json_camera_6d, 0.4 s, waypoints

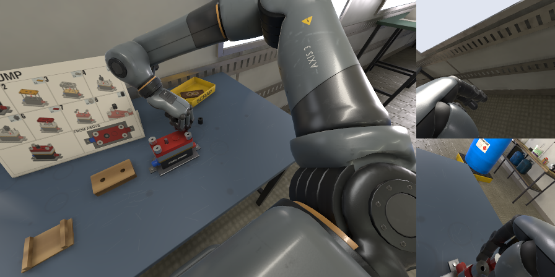R -85 -38 499, 0 66 75, 95 24 -21, 5, tips 15 32 123, 25 61 125, 6 45 64, -14 43 57. L -620 294 103, -1 67 74, 97 17 -14, 96, tips 17 13 122, 29 -106 123, 6 -107 125, -18 -107 121. Base. Camera 1284, 0 -67 -74
{"right": {"position": [-0.085, -0.038, 0.499], "rotation": [0.319, -0.709, 0.629, 0.948, 0.240, -0.211], "gripper": 0.005, "thumb": [0.015, 0.032, 0.123], "index": [0.025, 0.061, 0.125], "middle": [0.006, 0.045, 0.064], "ring": [-0.014, 0.043, 0.057]}, "left": {"position": [-0.620, 0.294, 0.103], "rotation": [0.226, -0.722, 0.654, 0.974, 0.174, -0.144], "gripper": 0.096, "thumb": [0.017, 0.013, 0.122], "index": [0.029, -0.106, 0.123], "middle": [0.006, -0.107, 0.125], "ring": [-0.018, -0.107, 0.121]}, "base": [0.000, 0.000, 0.000]}

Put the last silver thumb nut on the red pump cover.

{"right": {"position": [-0.086, -0.041, 0.500], "rotation": [0.952, -0.229, 0.206, 0.308, 0.712, -0.631], "gripper": 0.000, "thumb": [0.022, 0.056, 0.114], "index": [0.023, 0.037, 0.114], "middle": [0.006, 0.045, 0.064], "ring": [-0.013, 0.043, 0.057]}, "left": {"position": [-0.620, 0.294, 0.103], "rotation": [0.226, -0.721, 0.655, 0.974, 0.174, -0.144], "gripper": 0.096, "thumb": [0.017, 0.013, 0.122], "index": [0.029, -0.106, 0.123], "middle": [0.006, -0.107, 0.125], "ring": [-0.018, -0.107, 0.121]}, "base": [0.000, 0.000, 0.000]}
